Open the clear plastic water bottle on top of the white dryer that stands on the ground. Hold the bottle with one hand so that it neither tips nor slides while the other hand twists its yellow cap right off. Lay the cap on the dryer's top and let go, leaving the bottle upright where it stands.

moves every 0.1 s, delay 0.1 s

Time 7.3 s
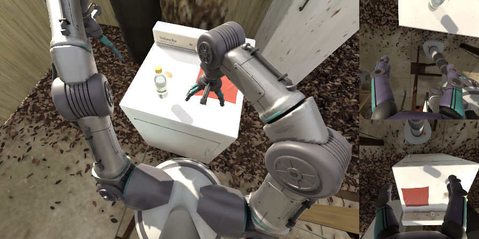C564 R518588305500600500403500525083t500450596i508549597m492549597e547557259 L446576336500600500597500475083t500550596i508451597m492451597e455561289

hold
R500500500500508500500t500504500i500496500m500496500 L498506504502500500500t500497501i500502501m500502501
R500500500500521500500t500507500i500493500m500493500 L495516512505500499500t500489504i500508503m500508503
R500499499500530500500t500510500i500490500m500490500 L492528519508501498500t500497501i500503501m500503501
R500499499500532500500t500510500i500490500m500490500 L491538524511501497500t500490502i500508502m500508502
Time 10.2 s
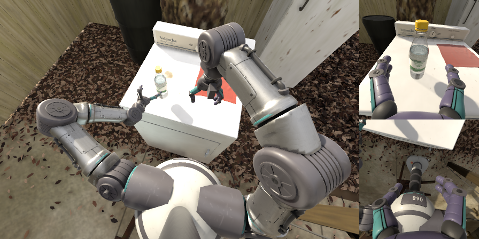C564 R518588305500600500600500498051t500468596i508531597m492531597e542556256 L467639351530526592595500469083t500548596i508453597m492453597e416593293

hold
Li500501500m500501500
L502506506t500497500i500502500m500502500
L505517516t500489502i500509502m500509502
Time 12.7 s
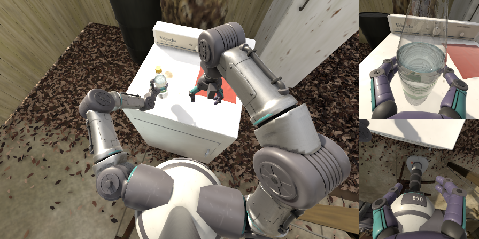C564 R518588305500600500600500499051t500468596i508531597m492531597e542556256 L475654375530526592595500469062t500539596i508466597m492465597e434603309

Li500504500
Lt500492500i500504500m500504500
Lt500480499i500512499m500514499
Lt500471496i500521497m500522497
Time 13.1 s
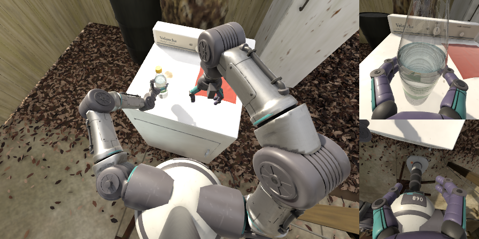C564 R518588305500600500600500499051t500468596i508531597m492531597e542556256 L475654375530526592595500469059t500537596i508467597m492466597e434603309

R502502503 L500496499t500470495i500523496m500522497
R504505508500502500500 L500491499t500470494i500525496m500524497
R507507513500503500500 L505488497500501500500m500523496
R509509516500504500500 L512488493500504500500
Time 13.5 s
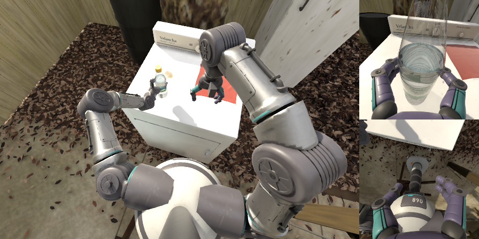C564 R519590308500600500600500497051t500468596i508531597m492531597e542556257 L475652375530526592595500469053t500534596i508470597m492469597e434602309

R511511518500504500500 L522489486500507500500
R511512519500504500500 L534491478500510500500
R511512519501504500500 L541494473500511500500
R510512519501504500500 L543496472501511500500
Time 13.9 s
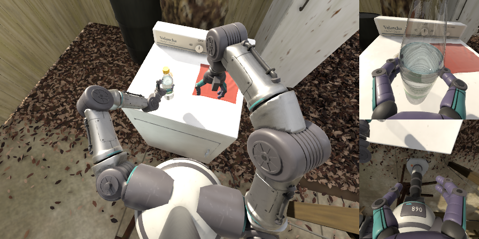C564 R524595317500600500600500490051t500468596i508531597m492531597e543561265 L489648366542526587590500457052t500534596i508471597m492470597e437598309

R510512519500504500500 L543497472500512500500
R510512519500504500500 L542498472500512500500
R510512518500504500500 L542499473500512500500
R510513518500504500500 L543501473500512500500
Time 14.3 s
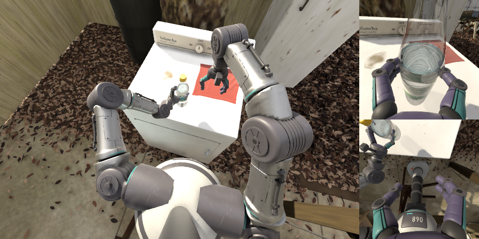C564 R529601325500600500599500484051t500468596i508531597m492531597e543566272 L508648354557526578581500441052t500534596i508471597m492470597e446597312

R510514518500504500500 L543502472500512500500
R510514517500505499500 L542502472500512500500
R509515516500505499500 L539504474500511500500
R508516516501504500500 L534505478500510500500
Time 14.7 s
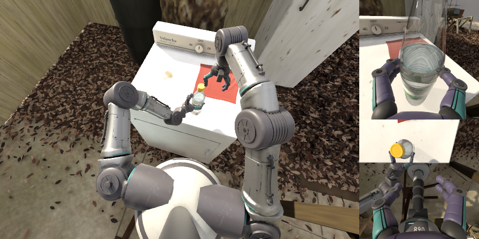C564 R533607333500600500597499477051t500468596i508531597m492531597e543574279 L526650342569526567570500428052t500534596i508471597m492470597e458599314

R507516513501503500500 L526506483500507500500
R505514509500503500500 L515506490500505499500
R502510505 L507507495
R501506502500501500500 L502507498500501500500
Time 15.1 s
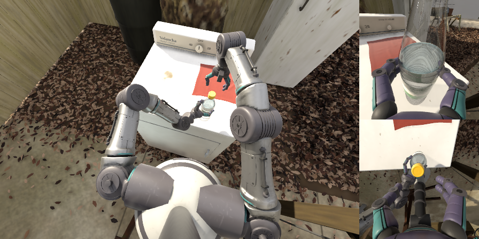C564 R535613337500600500596500474051t500468596i508531597m492531597e544579283 L534652338575526561564500423052t500534596i508471597m492470597e463601314

L500506499
R500500499 L500503500
L499502499
hold
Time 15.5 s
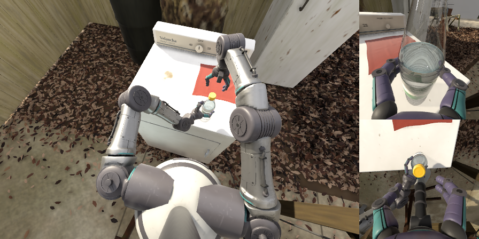C564 R535614338500600500596500473051t500468596i508531597m492531597e544580284 L535654338575526561563500423052t500534596i508471597m492470597e464603314

hold
R500502500500501500500t500501500
R500510500500504500500t500504500i500497500m500497500
R500520500500506500500t500505500i500496500m500496500
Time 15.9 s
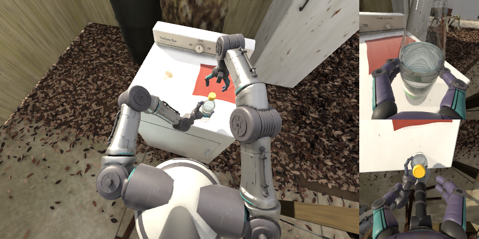C564 R535616338500600500596500471050t500469596i508530597m492530597e544580283 L534654337575526561563500423052t500534596i508471597m492470597e464604314

R500527499500508500500i500496500m500496500
R500529499500509500500t500503500i500495500m500495500
R500523500500507500500t500504500i500495500m500495500
R500515500500504500500t500505500i500495500m500495500
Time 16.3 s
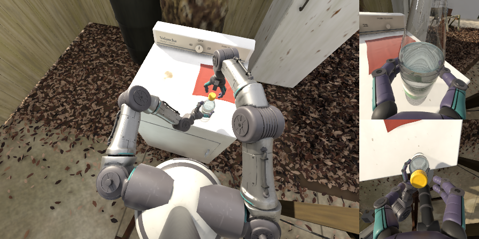C564 R535626338500600500592500461041t500473596i508526597m492526597e545579283 L534654337575526561563500423052t500534596i508471597m492470597e464604314

R500508500500502500500t500505500i500495500m500495500
Rt500505500i500494500m500494500
Rt500505500i500494500m500494500
Rt500505500i500494500m500494500
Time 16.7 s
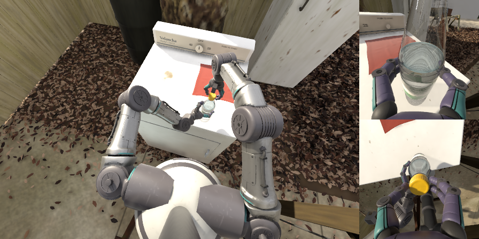C564 R535629338500600500591500458028t500480596i508519597m492519597e545580283 L534654337575526561563500423052t500534596i508471597m492470597e464603314

Rt500501500i500494500m500499500
Rt500509497i500493497m500492497
Rt500524489i500481492m500480492
R500501500t500535477i500472485m500471485 L500502500
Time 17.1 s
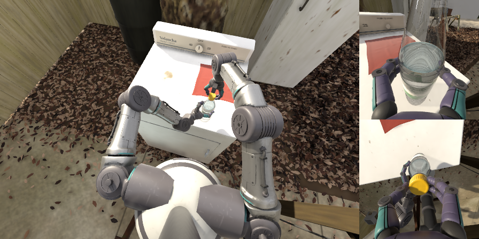C564 R535629338500600500591500458024t500481596i508516597m492518597e545580283 L534654337575526561563500423052t500534596i508471597m492470597e464604314

Rt500535473i500471483m500469482
Rt500533477i500473486m500470484
Rt500530481i500475488m500472486
Rt500526486i500478491m500475489
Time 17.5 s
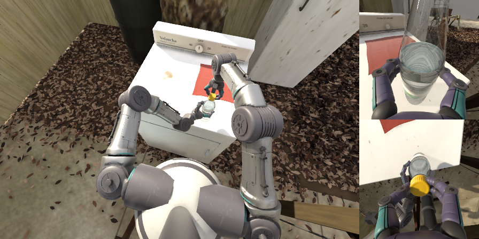C564 R535630338500600500591500458022t500483595i508515596m492518597e545580284 L535654338575525561563500423052t500534596i508471597m492470597e464604314

hold
hold
R500502499
hold
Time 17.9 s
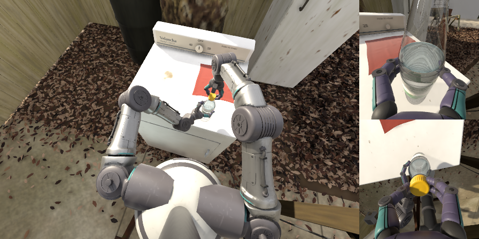C564 R535630338500600500591500458023t500483595i508516596m492518597e545580284 L535654338575525561563500423052t500534596i508471597m492470597e464604314

R500502500t500528484i500477489m500474488
Rt500531480i500474487m500471485
Rt500533477i500472485m500469483
Rt500534475i500471484m500468482
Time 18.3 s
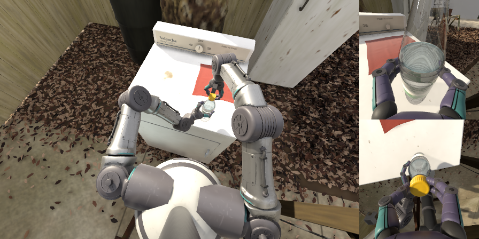C564 R535630338500600500591500458022t500483595i508515596m492518597e545580284 L535654338575525561563500423052t500534596i508471597m492470597e464604314

R499502500500499500500
R499501500500494500500e505501500
R499499499500488500500
R500499499500481501500
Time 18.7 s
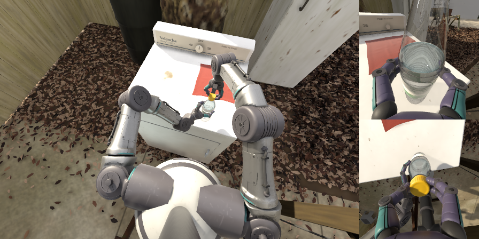C564 R535630338501600500593499464022t500483595i508515596m492518597e546580284 L535654338575525561564500423052t500534596i508471597m492470597e464604314

R499500500500474501500
R499500501500466500500
R499500501500463500500
R500500500500475500500
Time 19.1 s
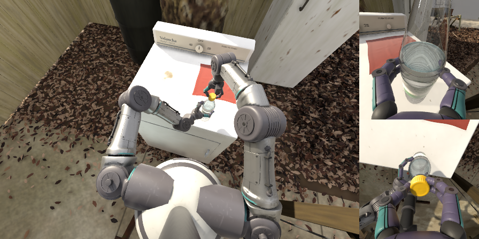C564 R535629338500600500599500511022t500483595i508515596m492518597e547581284 L534654338574526562564500423051t500533596i508471597m492471596e464604314

hold
hold
hold
R499500500500485501500
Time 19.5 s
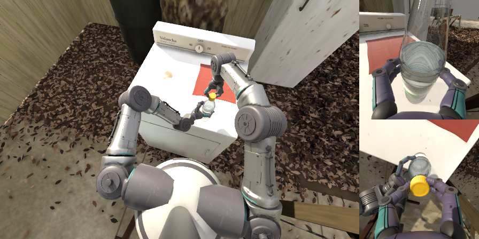C564 R535629338501600500598499519022t500483595i508515596m492518597e548581284 L534654338574526562564500423051t500533596i508471597m492471596e464604314

R499499499500470501500
R499499499500459500500
R499499499500452500500t500532478i500474486m500469483
R499499498500448500500t500527485i500479490m500474487
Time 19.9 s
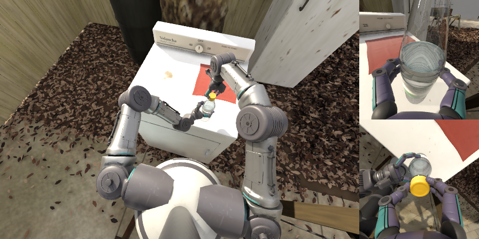C564 R535629338501600500579500561022t500483595i508515596m492518597e549581284 L534655338575526562564500423051t500533596i508471597m492471596e464604314

R499499498500446501500t500526486i500480491m500474488
R499499498500446501500
R500500498500447500500e509503501
R500499497500447500500
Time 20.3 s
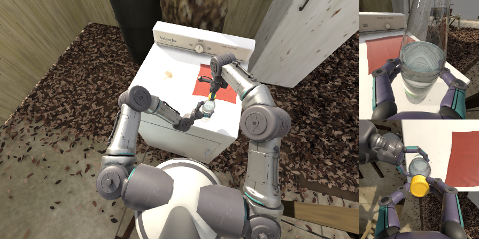C564 R534629337500600501512499599022t500483595i508515596m492518597e551581284 L534655337575526561564500423051t500533596i508471597m492471596e464604314

R500499498499447500500
R500500498499447500500
R501500498500447500500
R502499498500446500500
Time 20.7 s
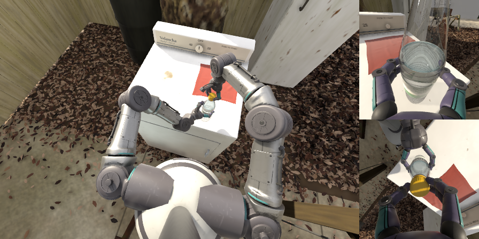C564 R534629336500600500438500578022t500483595i508515596m492518597e554582284 L535654337575526561563500423051t500533596i508471597m492471596e464604314

R502499499500446499500e508506502
R501500500500447499500
R502500500500447500500
R502499500500447500500
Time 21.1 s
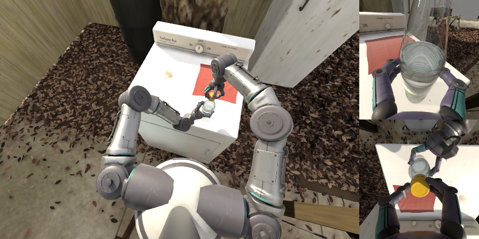C564 R535629336500600501400500500022t500483595i508515596m492518597e558585285 L535654338575526561564500423051t500533596i508472597m492471596e464604314

R501499500499447500500
R501500500499447500500
R501500501500447500500
R501499501500447500500
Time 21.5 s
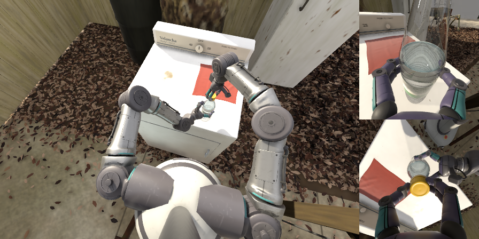C564 R536629336500600500423500437022t500483595i508515596m492518597e559586285 L535654337575526561563500423051t500533596i508472597m492471596e464604314

R501499501500446500500e503507502
R500500501500446500500
R500499501500450500500
R500497501500469500500
